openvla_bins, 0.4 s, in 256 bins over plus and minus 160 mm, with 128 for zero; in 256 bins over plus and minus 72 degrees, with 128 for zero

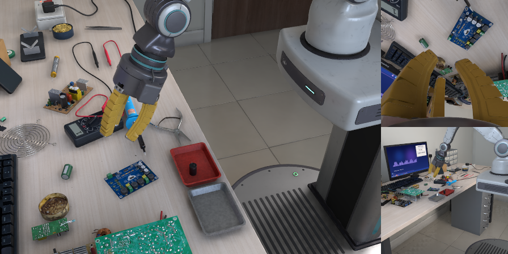R -141 7 800, -42 81 41, 90 43 7, 35. Camera 645, 0 -76 -65

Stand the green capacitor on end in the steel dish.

100 126 130 160 79 86 86
